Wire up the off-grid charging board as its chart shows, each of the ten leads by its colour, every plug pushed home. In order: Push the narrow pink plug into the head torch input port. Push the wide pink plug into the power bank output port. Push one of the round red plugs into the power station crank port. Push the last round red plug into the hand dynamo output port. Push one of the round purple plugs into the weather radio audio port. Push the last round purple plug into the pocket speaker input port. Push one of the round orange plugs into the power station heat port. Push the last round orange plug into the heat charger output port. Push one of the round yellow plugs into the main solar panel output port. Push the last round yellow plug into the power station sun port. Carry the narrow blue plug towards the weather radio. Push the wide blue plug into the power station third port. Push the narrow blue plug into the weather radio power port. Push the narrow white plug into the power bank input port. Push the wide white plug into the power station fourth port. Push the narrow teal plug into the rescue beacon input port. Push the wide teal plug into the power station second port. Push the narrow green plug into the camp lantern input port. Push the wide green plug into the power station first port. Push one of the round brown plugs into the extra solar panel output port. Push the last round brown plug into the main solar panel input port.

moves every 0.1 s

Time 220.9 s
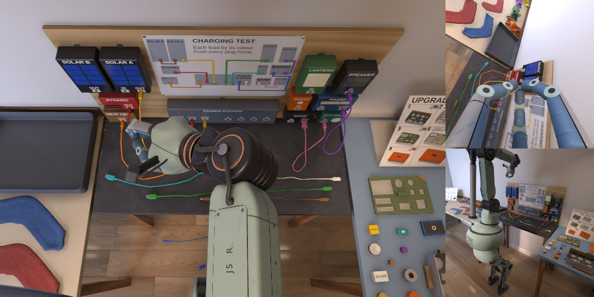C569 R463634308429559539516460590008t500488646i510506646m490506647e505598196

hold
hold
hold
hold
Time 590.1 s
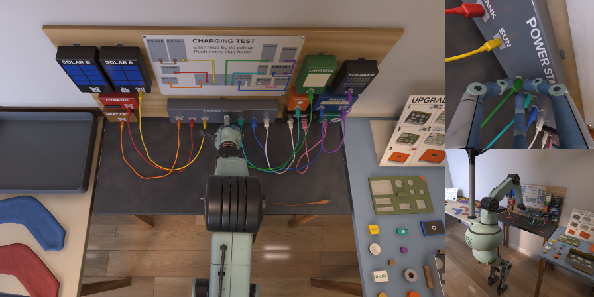C569 R508753369499557582582453533024t500479646i515509645m481511646e506640277

R501490487499489501500t500499501i504503502
R501492483499488501500
R501494478499486500500i501501500
R502496472500484500500
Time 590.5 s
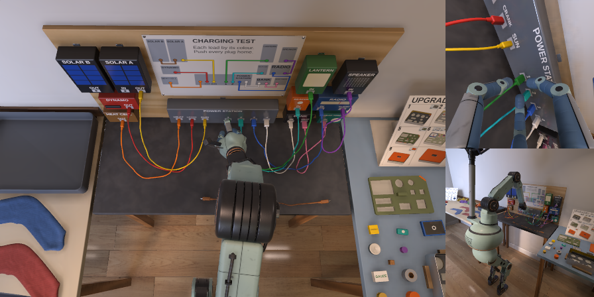C569 R507749361485559580575454548028t500478647i519511646m481511647e511635273

R502498466499482501500t500501500i499499500m502499500
R501499463499481501500i500499500m501499500
R501499462499480501500m501499499
R501500462499480501500t500501500m500499500
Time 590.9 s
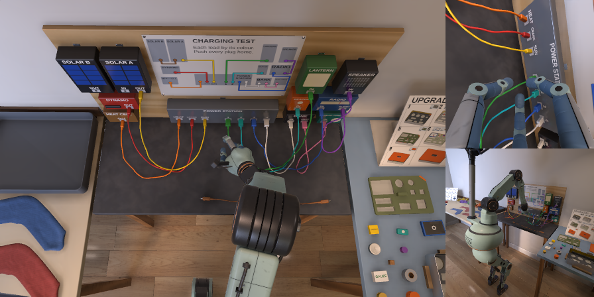C569 R507749347466559573562455565027t500478647i518510646m482511647e519631269

R501500463498481501500m501499500
R501501463498481501500t500504498i495498498m505497498
R501503463499480501500t500501500i499500500m501500500
R501504464499480501500
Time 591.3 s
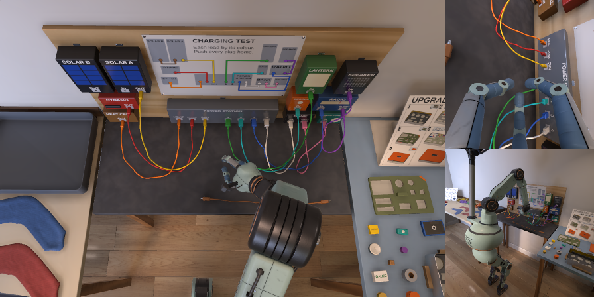C569 R507749331446560560541457580022t500481646i517509646m484509646e527630266

R501505464499480501500
R500506464499480501500
R500508465499480501500
R500511472498481501500
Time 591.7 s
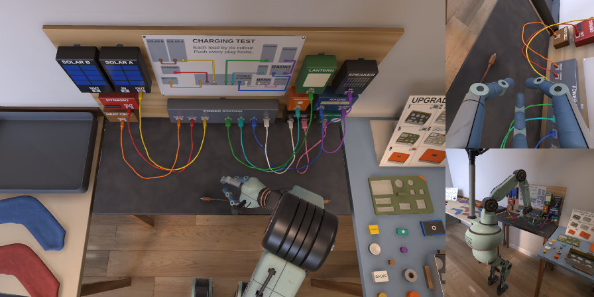C569 R506751312429559538514459590024t500480647i517510646m483510647e533632265

R500514481498481501500
R499516495499483500500
R498518506500486500500
R496516508500489500500
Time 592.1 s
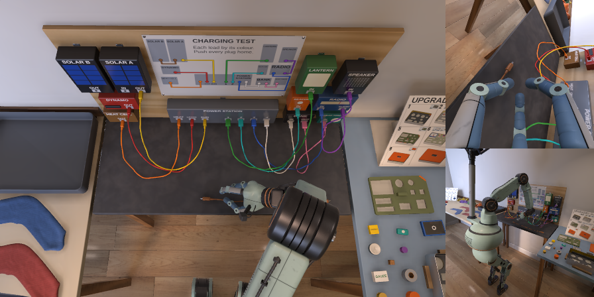C569 R506758308421559519492460591024t500480647i517510646m483510647e536640270

R496513505499491500500
R495511502499492500500
R495510501500493500500
R495508501500494500500
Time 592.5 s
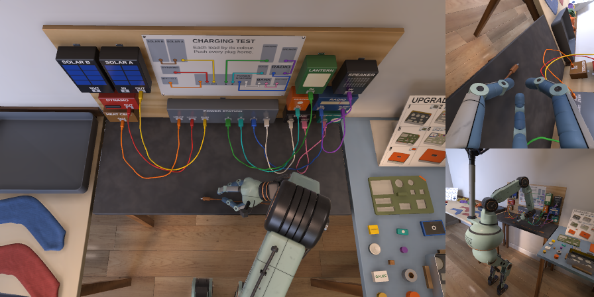C569 R504763309420559508480461590024t500480647i517510646m483510647e535646274

R495507501500494500500
R496505501500496501500
hold
R500501500500499500500
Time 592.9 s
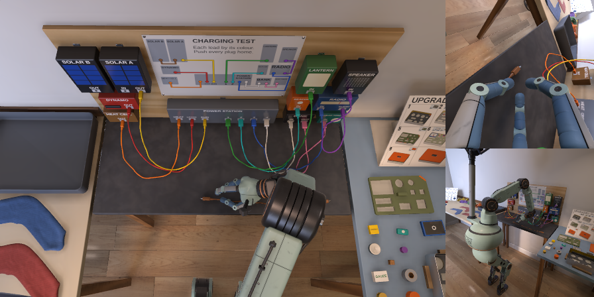C569 R502765309419558503475461588024t500480647i517510646m483510647e535649276

hold
hold
hold
hold
R486504497500501500500
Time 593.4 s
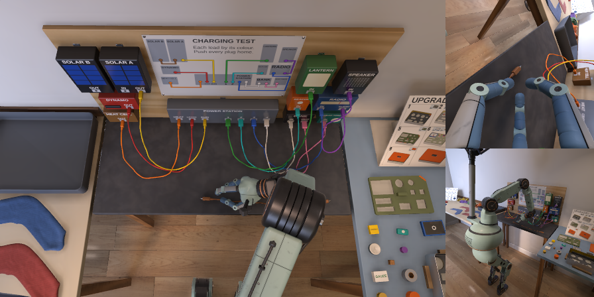C569 R502765309419559503474461588024t500480647i517510646m483510647e535649276

R473509495500502500500
R472511495
R478511496500501500500
R488510498
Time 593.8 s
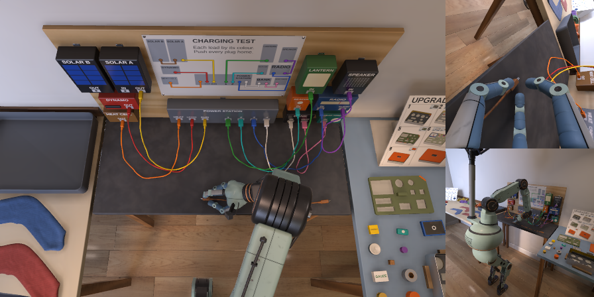C569 R491770307419559504476461589024t500480647i517510646m483510647e529651279

R495510499
R498509500
R499509500t500505500i496497500m504498500
R500506500i492495500
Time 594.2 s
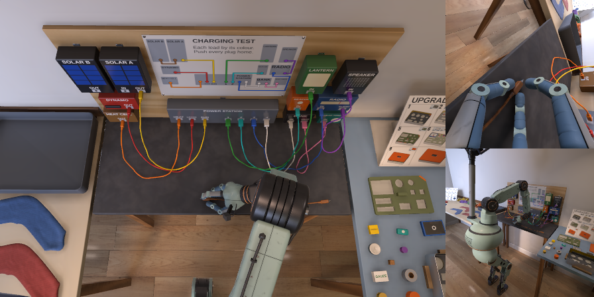C569 R490774307419558504476461589019t500484646i516509646m485510647e529654281

R500503500t500504500i494497500m504497500
Rt500504500i496498500m504497500
R500502501t500499501i499500500m500499500
R500503501t500502499i496498498m504496498
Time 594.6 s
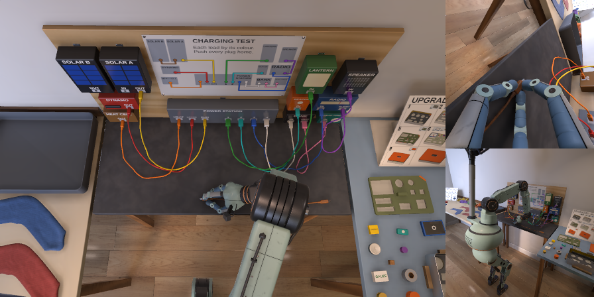C569 R490774307419558504476461589011t500487646i511506646m488509647e529654281

Rt500505497i492495495m508493494
Rt500506496i490494494m510492493
Rt500505497i493496496m509492494
Rt500506498m508491495
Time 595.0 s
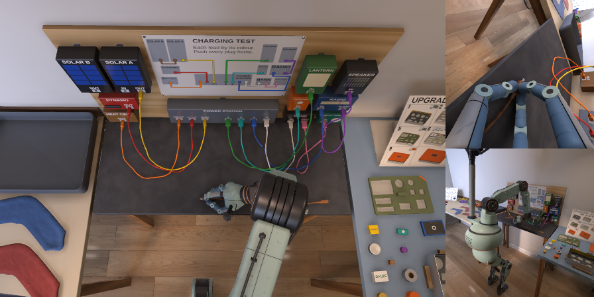C569 R490774307419558504477461589005t500488645i505503643m489509646e529655281

hold
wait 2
R499490500t500507497i494497497m511489493
R496480501t500511494i490494493m515486489
R484477501500502500500t500510495i493496496m513488491
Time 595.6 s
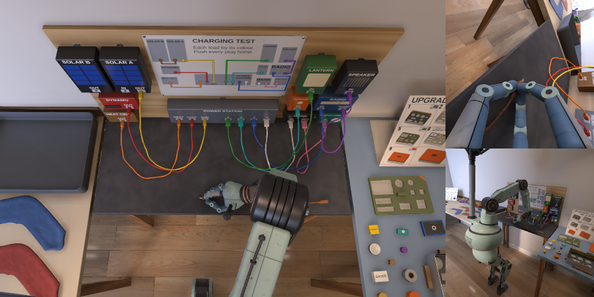C569 R489770307419559505477461589003t500488646i503502642m489508646e528651280

R471479501500504500500t500508496i497498498m510490493
R459482501500505500500
R452484502500506500500m510489493
R449485502500506500500t500509495i496498498m511488492
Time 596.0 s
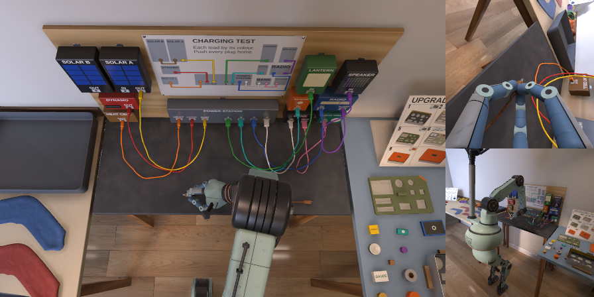C569 R473762308420559510483461590003t500488646i503502642m489508646e517642277

R449484502500506500500t500511494i495497496m513487490
R449484502501507501500t500513493i493496495m515486489
R449483502501508501500i492496495
R450483502500509500500i493496495
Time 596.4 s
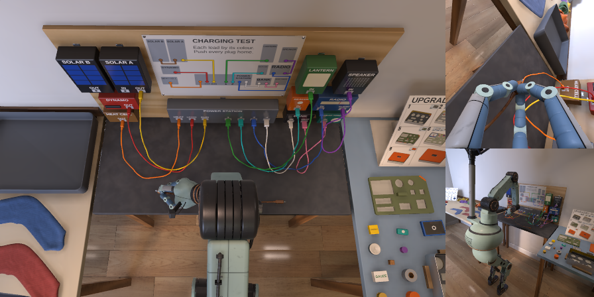C569 R450755310421559519493460592003t500488646i502501642m489508646e501635274

R450481502500510500500
R450479502500513501500
R451478502501514501500
R452478503501515500500m515485489
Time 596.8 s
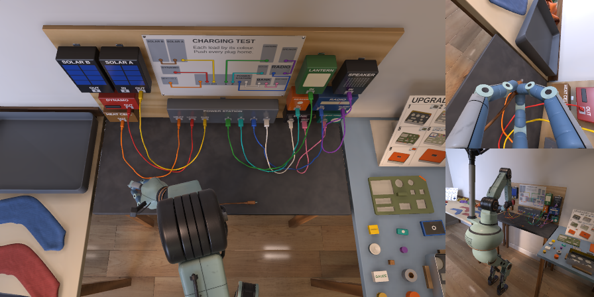C569 R429747311426559533509460591002t500488646i502501642m489508646e487627266

R451477503500516500500
R451476503500517501500
R451476503500517500500
R451477503500516500500i494496496m515485488
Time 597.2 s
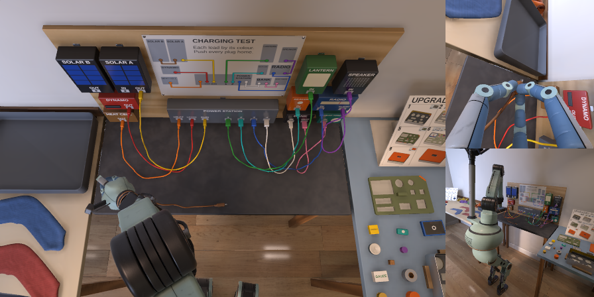C569 R408737313437559550531460586002t500488646i502501641m489507646e474621254

R452477504501516500500
R453476506501517500500
R456475509500518501500t499514492i495497497m515484488
R469476516500519501500
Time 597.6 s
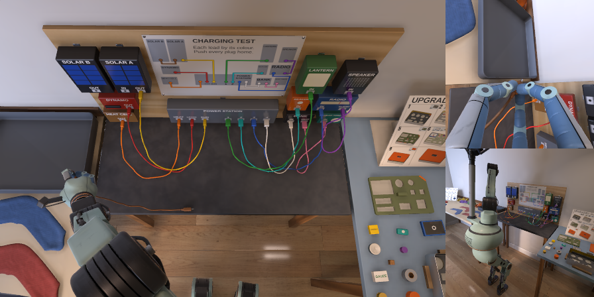C569 R388726317450559564551460576002t500488646i502501641m489507646e463621246

R485477525500519500500
R503479534501518500500
R515480540501518500500t499513493i498498499m513485489
R521482542501517500500t499511494i500499500m512486490
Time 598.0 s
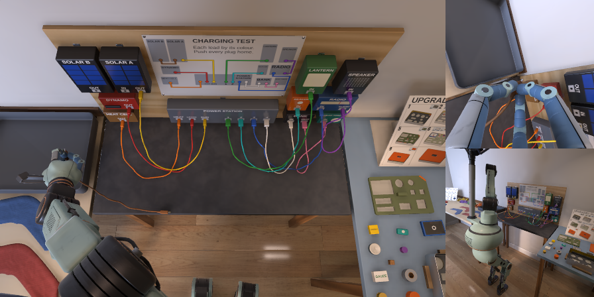C569 R387717331470558576570459559002t500488646i502501641m489507646e460622246

R523481544501516500500t499513493i498499499m514485489
R524482544501516500500t499514492i496497498m515484488
R523482542501516501500t499513493i498499499m514485489
R521483540502515500500t499515492i496498498m515484488
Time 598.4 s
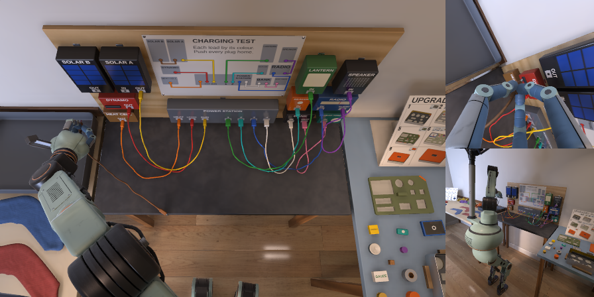C569 R398709350488557581582460540002t500488646i502501642m489507646e460625251

R518486536502513500500t499515492
R513492530501509500500t499515492m515483487
R507498524501505500500t499512493i500499500m513485489
R503501520501503500500t499510495i503501502m510487492
